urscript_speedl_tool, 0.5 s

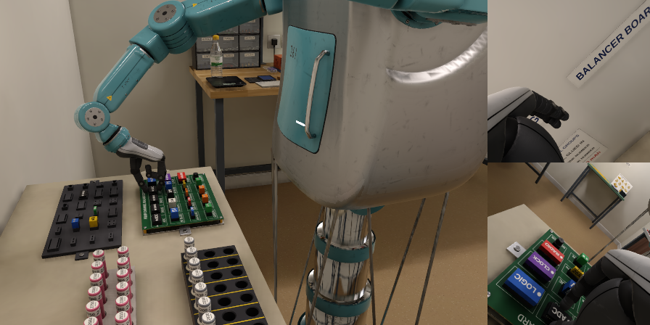R -225 443 892, 5 100 2, 97 -5 22, 8, tips 15 31 125, 16 63 126, 6 45 63. L -291 -30 637, 0 100 0, 97 0 25, 96, tips 15 12 123, 21 -106 124, 4 -106 125. Base. Camera 476, 0 39 92, 100 0 0

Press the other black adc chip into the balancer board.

speedl(in_tool([0.000, 0.002, -0.022, 0.00, 0.00, 0.00]), a=5) # right
rq_move(225) # right
set_thumb([0.000, 0.000, 0.000]) # right
set_index([0.000, 0.000, 0.000]) # right
set_middle([0.000, -0.003, 0.018]) # right
speedl(in_tool([0.000, 0.000, 0.000, 0.00, 0.00, 0.00]), a=5) # left
rq_move(0) # left
set_thumb([0.000, 0.000, 0.000]) # left
set_index([0.000, 0.000, 0.000]) # left
set_middle([0.000, 0.000, 0.000]) # left
set_base([0.000, 0.000, 0.000])
